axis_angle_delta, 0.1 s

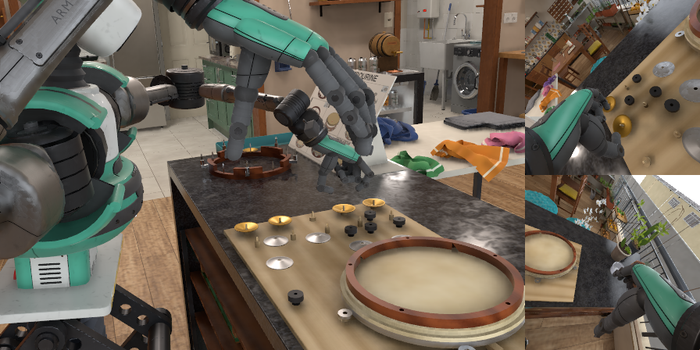R 302 -394 328, 5 -2 -100, 96 -29 5, 96, tips 15 -12 123, 21 106 124, 4 106 125, -13 107 122, -28 104 102. L 541 162 59, 0 0 -100, -100 6 0, 31, tips 16 -16 107, 16 -79 109, 6 -44 74, -10 -40 66, -21 -39 59. Base. Camera 193 -840 444, 16 94 -30, 98 -19 -6

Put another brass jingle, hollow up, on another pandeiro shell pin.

left position: -0.1 0.2 -0.6; gripper: 3.0; thumb: 0.0 0.0 0.0; index: 0.0 0.0 0.0; middle: 0.0 0.0 0.0; ring: 0.0 0.0 0.0; little: 0.0 0.0 0.0
base: 0.0 0.0 0.0
